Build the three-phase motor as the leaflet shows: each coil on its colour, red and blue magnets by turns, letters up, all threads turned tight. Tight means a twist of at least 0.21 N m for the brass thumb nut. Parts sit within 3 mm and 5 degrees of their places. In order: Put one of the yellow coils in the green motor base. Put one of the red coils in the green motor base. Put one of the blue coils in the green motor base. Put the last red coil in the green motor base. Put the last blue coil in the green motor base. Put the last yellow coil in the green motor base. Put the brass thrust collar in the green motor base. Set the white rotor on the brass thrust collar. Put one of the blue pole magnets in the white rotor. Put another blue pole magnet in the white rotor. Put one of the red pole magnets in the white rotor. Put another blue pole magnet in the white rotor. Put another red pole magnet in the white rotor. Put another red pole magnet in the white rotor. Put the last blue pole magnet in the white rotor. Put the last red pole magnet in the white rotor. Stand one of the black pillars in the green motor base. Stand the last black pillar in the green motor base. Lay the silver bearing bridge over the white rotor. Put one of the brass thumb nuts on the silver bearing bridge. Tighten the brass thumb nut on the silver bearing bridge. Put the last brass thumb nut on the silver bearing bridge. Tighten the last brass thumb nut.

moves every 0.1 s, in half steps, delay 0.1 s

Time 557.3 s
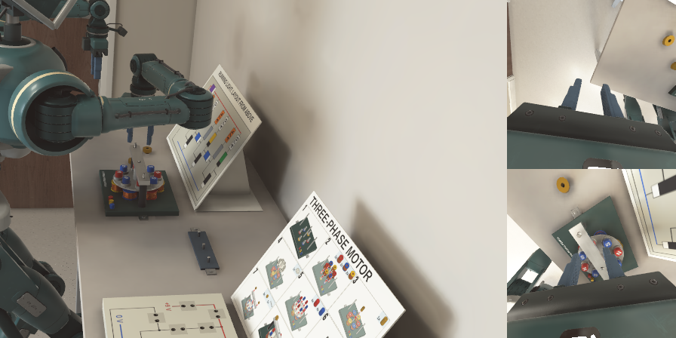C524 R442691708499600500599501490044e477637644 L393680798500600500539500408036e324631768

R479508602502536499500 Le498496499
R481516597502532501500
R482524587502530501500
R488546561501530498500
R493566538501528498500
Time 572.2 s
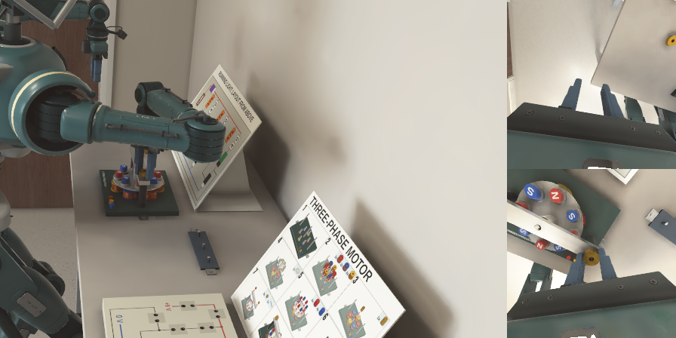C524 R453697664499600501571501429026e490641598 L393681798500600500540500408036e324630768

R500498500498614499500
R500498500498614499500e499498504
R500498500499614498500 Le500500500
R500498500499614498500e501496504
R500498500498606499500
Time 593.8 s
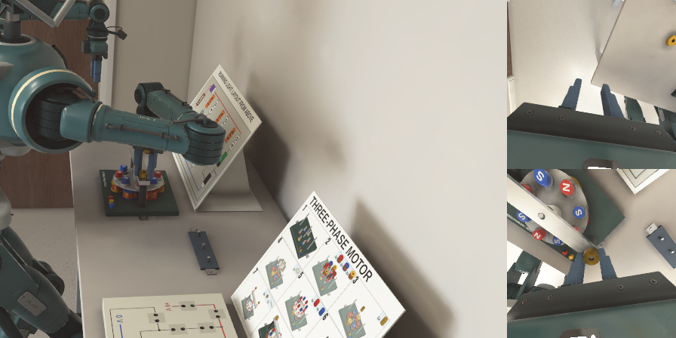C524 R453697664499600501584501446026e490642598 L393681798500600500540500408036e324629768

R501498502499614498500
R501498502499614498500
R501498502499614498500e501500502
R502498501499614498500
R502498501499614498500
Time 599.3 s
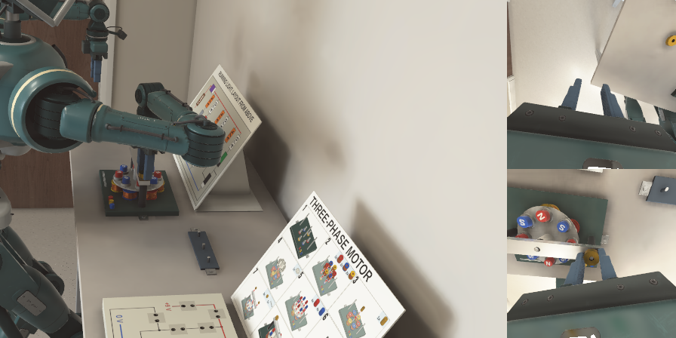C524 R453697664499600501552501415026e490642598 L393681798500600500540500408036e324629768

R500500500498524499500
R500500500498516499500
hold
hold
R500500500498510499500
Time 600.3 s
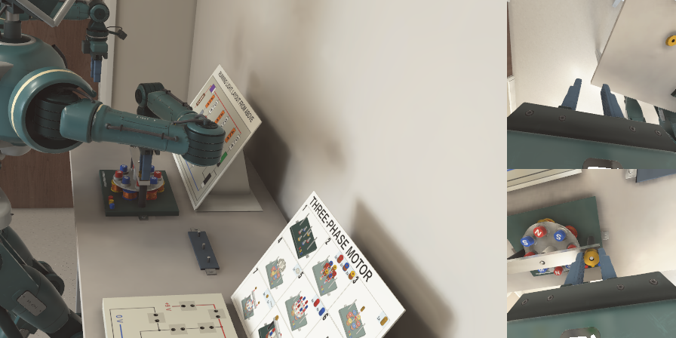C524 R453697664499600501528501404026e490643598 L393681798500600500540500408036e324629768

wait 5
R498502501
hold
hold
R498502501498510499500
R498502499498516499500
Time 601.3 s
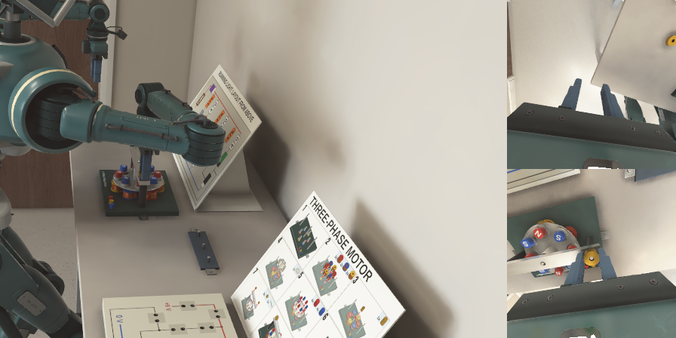C524 R453697664499600501526501403026e490643598 L393681798500600500540500408036e324629768

R498502501500514500500
hold
hold
R500500500500500500500
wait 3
R500500500500500500510
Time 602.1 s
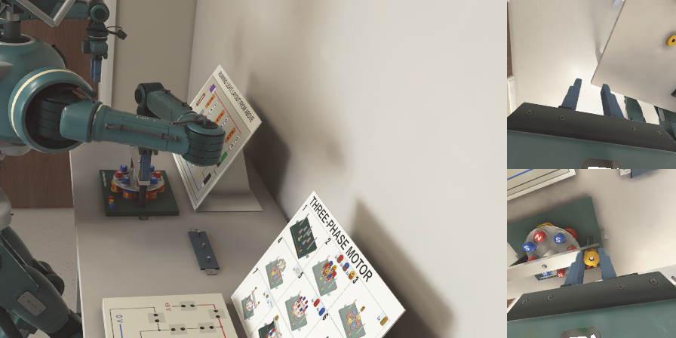C524 R453697664499600501521501402026e490643598 L393681798500600500540500408036e324629768

hold
hold
hold
L500500500500500500508
R500490500500502500500 L508504494
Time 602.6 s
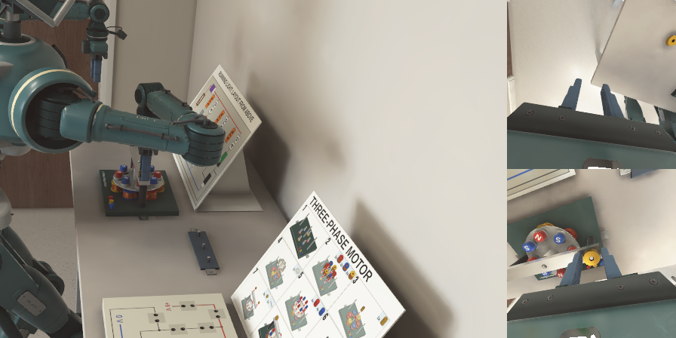C524 R453697664499600501521501402036e490643598 L393681798500600500540500408041e324629768

R499478502 L519508485500498500500
R502466499 L537516469500496500500
R507458496 L555524456500494500500
R529462488 L568530448500492500500
R552472480 L574532441500490500500
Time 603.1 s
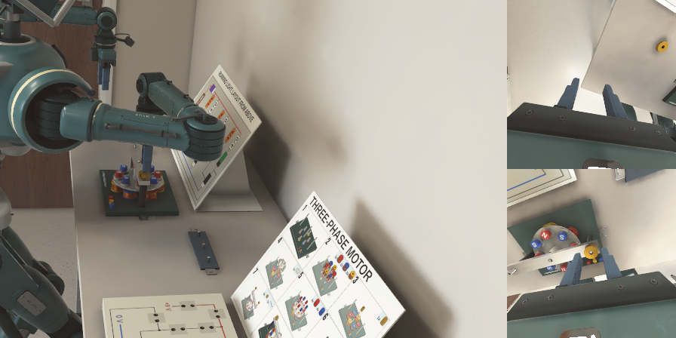C524 R456688663500600501520501402036e490639596 L404686789500600500544500410044e332628770

R572478470 L576534437500490500500e565490507
R584478465 L577534438501492498500e570490504
R591476463 L577534438501492498500
R593476463 L576534437498492499500
R593478463 L577534440498490499500
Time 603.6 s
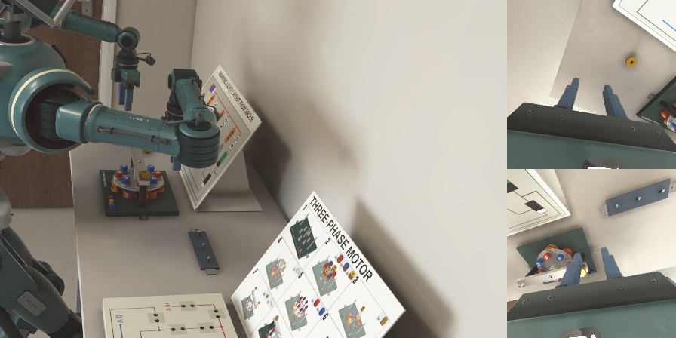C524 R478682654499600501520501402036e487637580 L425695773500600500551500414044e351628771

R589478462 L576534442501490498500
R579480468 L567534445501492498500e577504486
R566484474 L558532453500494500500
R546494480 L539538468500494500500
R529508488 L520546483
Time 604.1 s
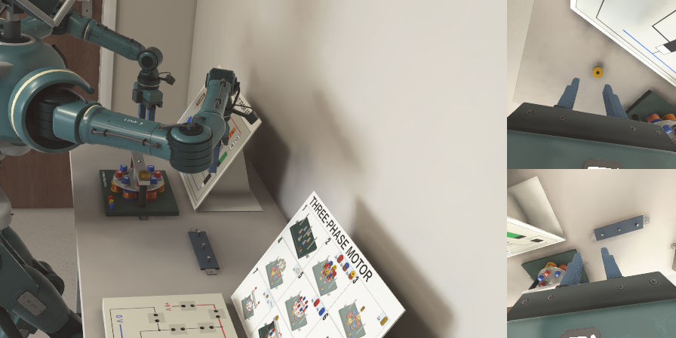C524 R498678647499600501520501402036e485636573 L442705760500600500557501418044e370630768

R514516496 L506542495499496498500
R504520499 L502530499
R500514500 L502514501
L500504500
hold
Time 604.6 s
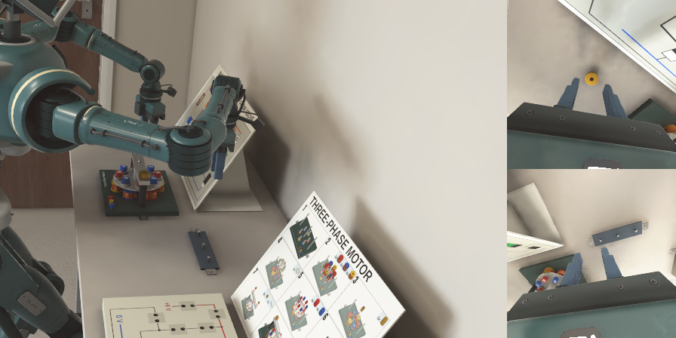C524 R499681646500600501520501402036e485637572 L443711759501600500559499419044e371633768

hold
L500512500
L500524500
L501536498
L502540499
L500534500
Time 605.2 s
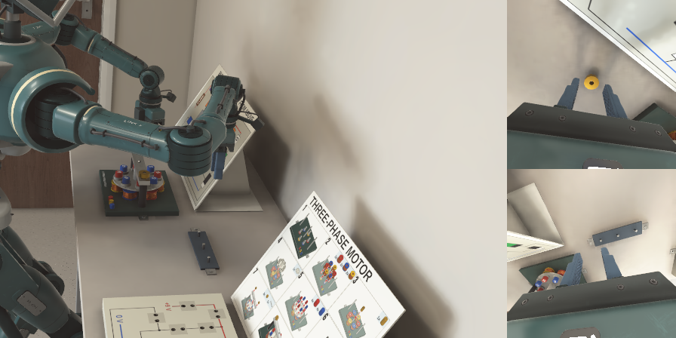C524 R499681646500600501520501402036e485637572 L443718759500600500559500419044e373637768

L499522502
L500510500
L500504500
hold
L500500500502500501460
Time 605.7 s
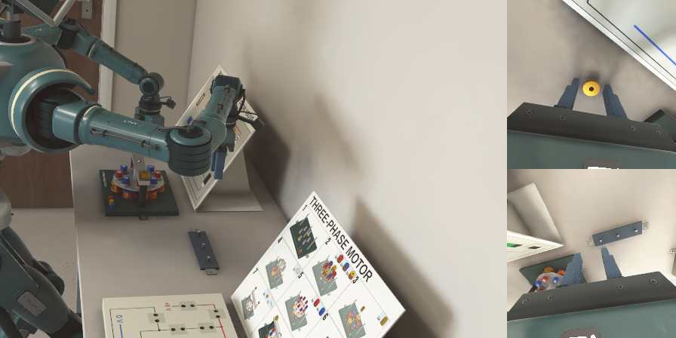C524 R499681646500600501520501402036e485637572 L443721759501600500559499419044e373639767

L500500500500500500460
L500500500500500500460
hold
hold
hold
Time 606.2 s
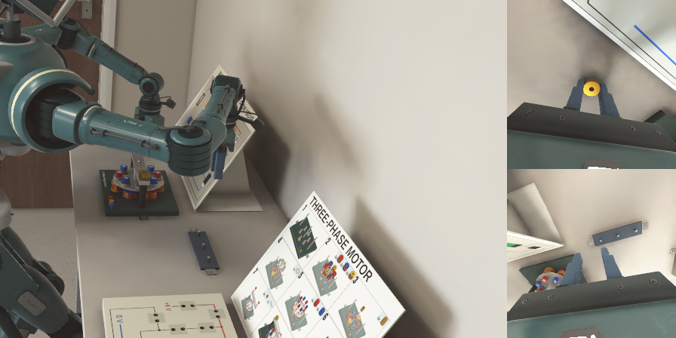C524 R499681646500600501520501402036e485637572 L443721759501600500559500419027e373639767

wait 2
L500486500e502488501
L501470498e496480501
Re501496498 L501450490e496472501
L496440478
L498438451
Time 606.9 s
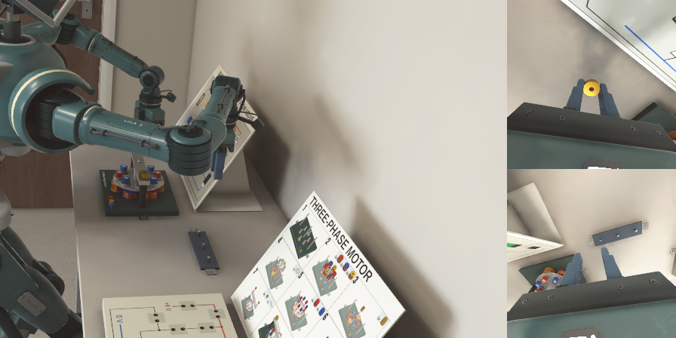C524 R499681646500600501520501402036e485636572 L443712757501600500559500419027e372633768

L495446425
L494450408
L493448406e518468489
L494448404e523466486
L494448404e529466482
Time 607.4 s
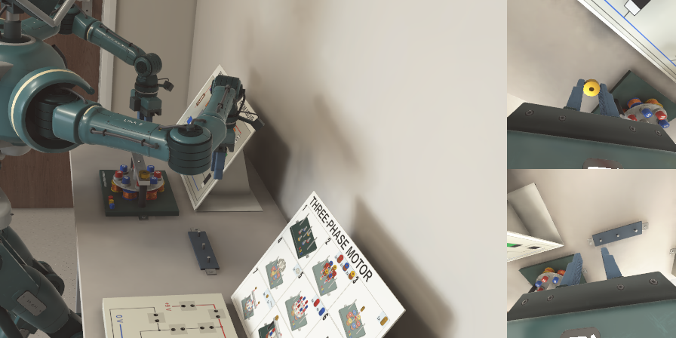C524 R499681646500600501520501402036e485636572 L442698734501600501559500419027e375625766

L495450406e532466478
L495454413
R500500500 L495460427
L494472444
L496494463
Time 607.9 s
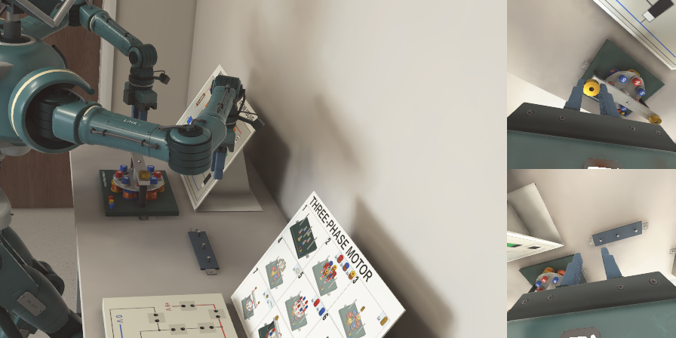C524 R499681646500600501520501402036e485636572 L440687713500600501559500419027e383618760

L499514481
L500522492498500499500
L501522498
L500514500
hold
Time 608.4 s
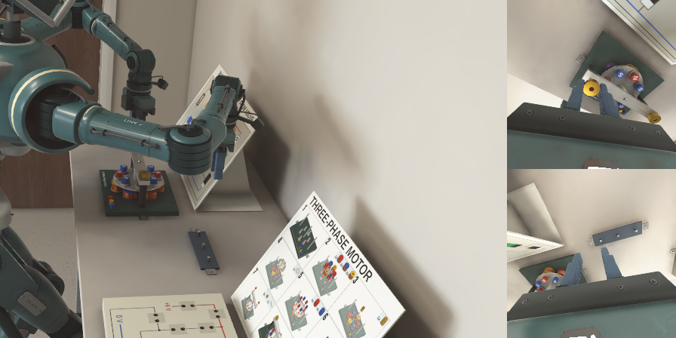C524 R499681646500600501520501402036e485636572 L440691710501600500559500419027e385620760

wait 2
L498502499502500501500
L498506499
L498508499
L500508500
L500508500
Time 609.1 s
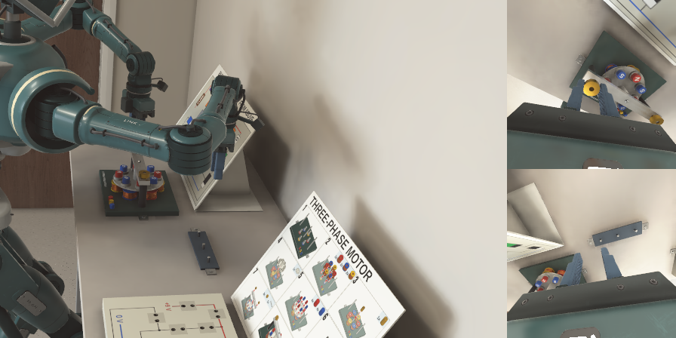C524 R499681646500600501520501402036e485636572 L440692710500600501559501419027e386621759

L501510498
L501512498
L500512500
L500510500
L500510500
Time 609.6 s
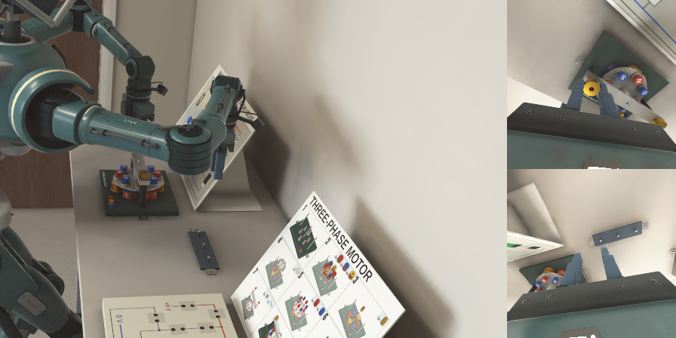C524 R499681646500600501520501402036e485636572 L440695710500600501559501419027e386622759

L500510500
L500512500e506498495
L500500500e500500500
hold
hold
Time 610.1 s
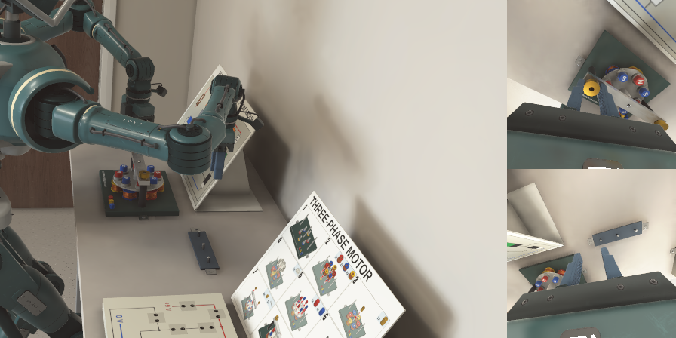C524 R499681646500600501520501402036e485636572 L440696710500600501559500419027e386622759

hold
hold
hold
L500500500499544502500
L500500500499586502500
L501500498500604500500
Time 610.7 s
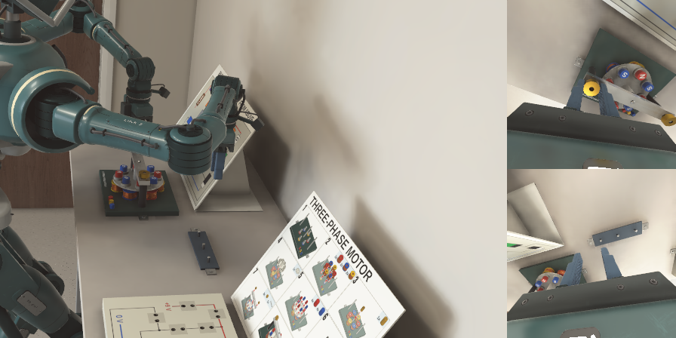C524 R499681646500600501520501402036e485636572 L440696710500600501532501405027e386624760

L501500498500604500500e502504499
L501500498500606500500
L501500498500606500500
L501500498500606500500e502506499
L501500498500606500500
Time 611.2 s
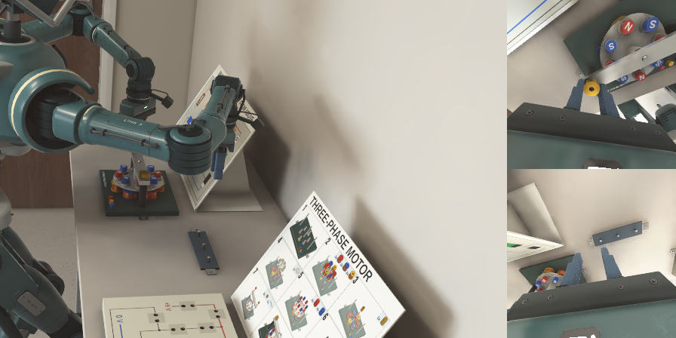C524 R499681646500600501520501402036e485636572 L440696711500600501440501420027e386625760

L501500498500604500500
L499500498499604502500e502502499
L499500498499606502500
L499500498500606500500
L499500498500604500500
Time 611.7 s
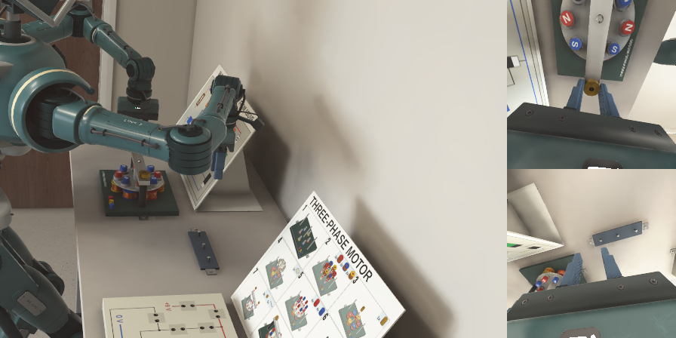C524 R499681646500600501520501402036e485636572 L440696711500600501400500504027e386627761

L499500498499606502500e502504499
L499500498499606502500
L499500498501606502500
L499500498501604502500e505502497
L499500498500604500500
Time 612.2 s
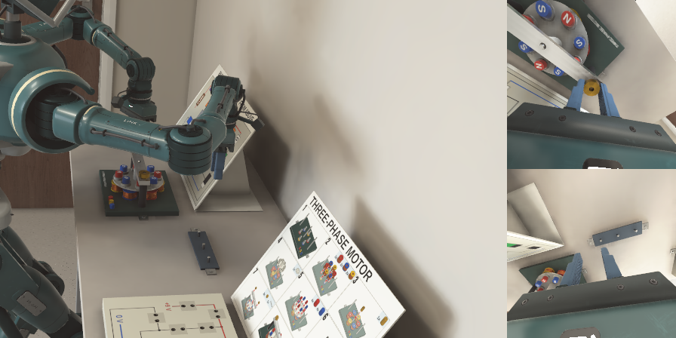C524 R499681646500600501520501402036e485636572 L440696710500600501446499584027e386628761

L499498498500606500500
L499498498499606502500
L499498498499606502500e500498500
L498498499500598500500
L498498499500562500500
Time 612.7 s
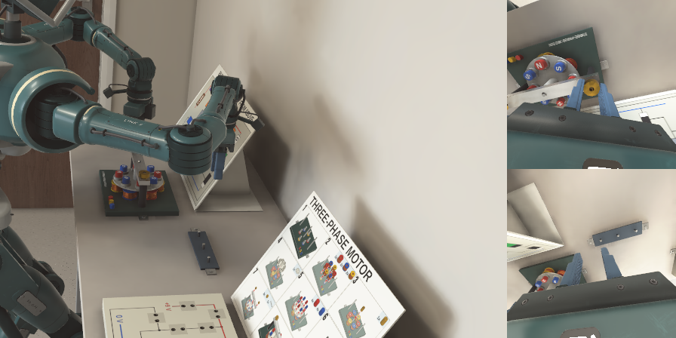C524 R499681646500600501520501402036e485637572 L440696710500600501537499593027e386629761

L498498499500524500500
hold
hold
L500500500500500500500
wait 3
L500500500500500500510
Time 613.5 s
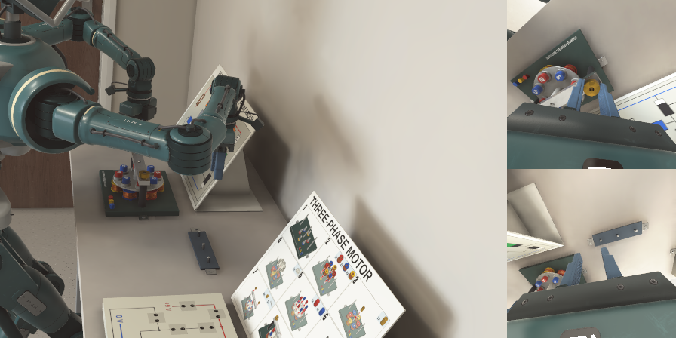C524 R499681646500600501520501402036e485637572 L440696710500600501547499588027e386630761

hold
hold
hold
L500500500500496500500
L498500499500460500500
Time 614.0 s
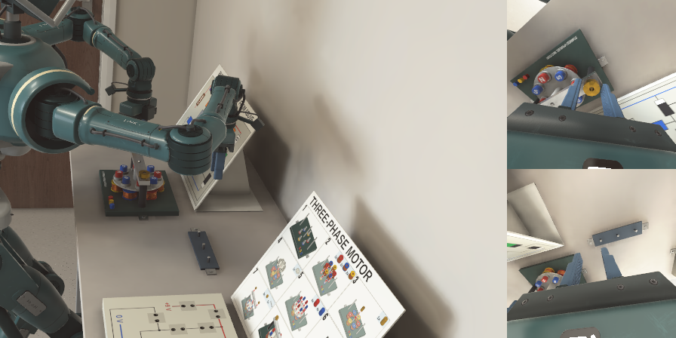C524 R499681646500600501520501402036e485637572 L440696710500600501547499588037e386630761

L498500499500416500500
L498500499500394500500e501490498
L500498500500388500500
L500498500500386500500
L500500500500386500500
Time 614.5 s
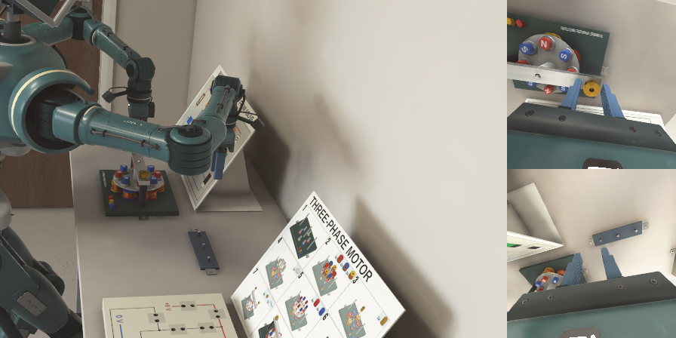C524 R499681646500600501520501402036e485637572 L440696710500600501459499591037e386629761

L500500500500386500500e503492497
L500500500500386500500
L500500500501386498500
L500502500501386498500e501494498
L500500500500386500500
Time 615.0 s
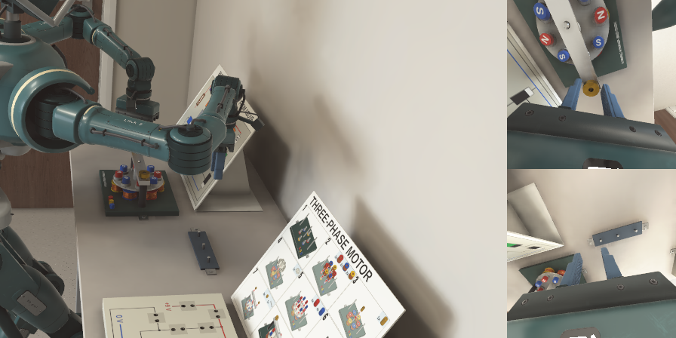C524 R499681646500600501520501402036e485636572 L440696710501600501400500509037e386627761

L500498500500386500500
L500500500500386500500e503494497
L500500500500386500500
L500500500500388500500e501490498
L500500500500388500500
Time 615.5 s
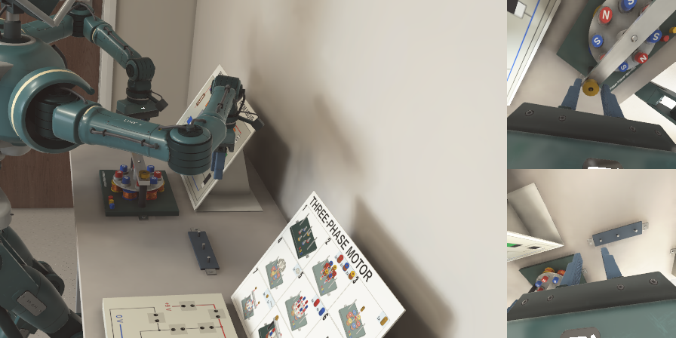C524 R499681646500600501520501402036e485636572 L440696710500600501442501419037e386626760

L500500500500386500500
L500500500500386500500e501490498
L500500500501386498500
L500500500501386498500
L500500500500386500500e501488496
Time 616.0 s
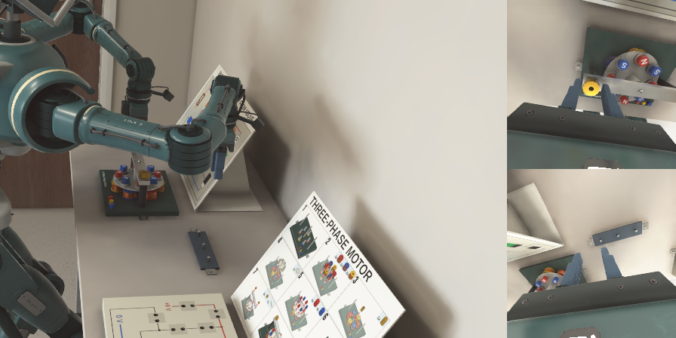C524 R499681646500600501520501402036e485636572 L440696710500600501541501409037e386624760

L500500500500386500500
L500498500501386498500
L498500499501386498500e498490499
L500500500500386500500
L500500500498390499500
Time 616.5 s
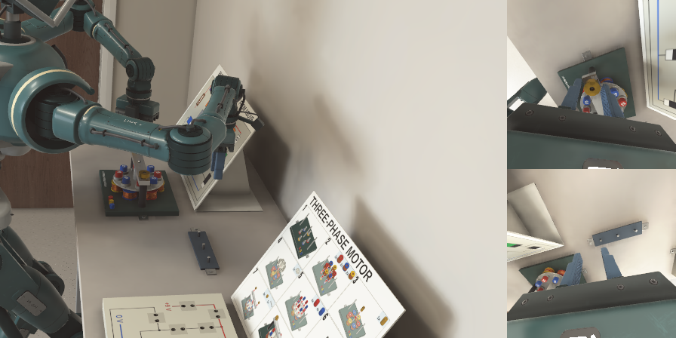C524 R499681646500600501520501402036e485636572 L440696710500600501600500491037e387621759

L500502500500424500500e498490499
L500502500500468500500
hold
hold
L500500500500502500463
